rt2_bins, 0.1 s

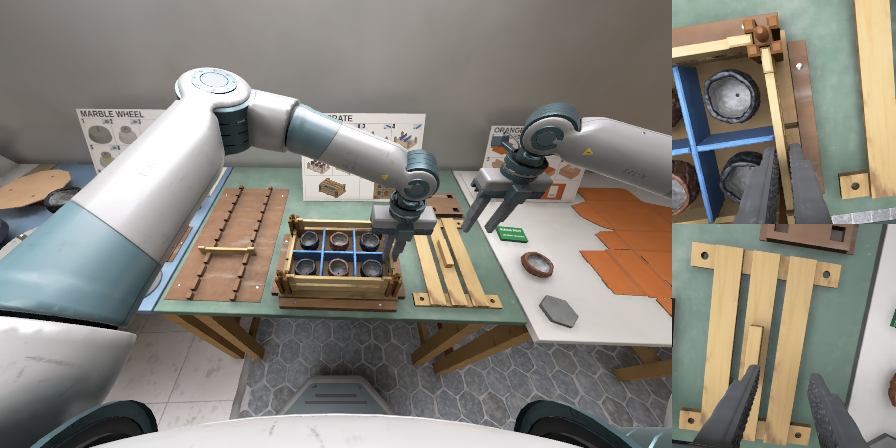R 511 -371 139, 0 0 -100, -3 -100 0, 50. L 458 -144 82, 0 0 -100, -3 -100 0, 13. Base. Head 0 49. Camera 134 -3 583, 66 0 -75, 0 -100 0

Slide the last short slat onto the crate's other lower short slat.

0 128 128 128 128 128 128 156 128 129 138 128 128 128 230 128 128 128 128 128
